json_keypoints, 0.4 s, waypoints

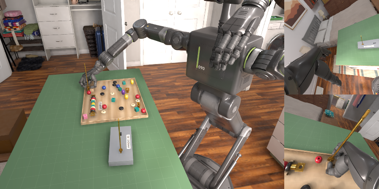R 427 -601 23, 25 19 -95, 68 -74 3, 16, tips 17 25 106, 17 69 108, 6 44 74, -9 41 66, -21 39 60. L 361 217 439, 0 0 -100, -100 0 0, 96, tips 15 12 123, 21 -106 124, 4 -106 125, -13 -107 122, -28 -104 102. Base. Camera 887 484 643, -55 -66 -51, -77 64 0
{"right": {"points": [397.1, -623.4, 137.2, 414.4, -587.8, 22.5, 438.9, -614.6, 23.6], "thumb": [17.5, 25.1, 106.5], "index": [17.0, 69.0, 107.9], "middle": [6.3, 43.8, 74.0], "ring": [-9.5, 40.5, 66.1], "little": [-21.4, 39.1, 59.8]}, "left": {"points": [361.7, 216.5, 559.3, 303.4, 216.7, 439.5, 419.4, 216.8, 439.2], "thumb": [15.1, 12.0, 123.1], "index": [21.1, -105.7, 124.2], "middle": [4.0, -106.2, 125.3], "ring": [-12.5, -106.9, 121.5], "little": [-28.1, -104.4, 102.2]}, "base": [0.0, 0.0, 0.000]}

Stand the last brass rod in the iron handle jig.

{"right": {"points": [397.2, -623.4, 136.7, 417.3, -590.8, 22.1, 436.2, -611.4, 23.0], "thumb": [17.5, 30.1, 106.5], "index": [17.6, 61.5, 108.0], "middle": [6.3, 43.9, 74.1], "ring": [-9.5, 40.6, 66.1], "little": [-21.4, 38.7, 59.7]}, "left": {"points": [361.9, 216.6, 559.2, 303.6, 216.7, 439.4, 419.6, 216.8, 439.1]}}
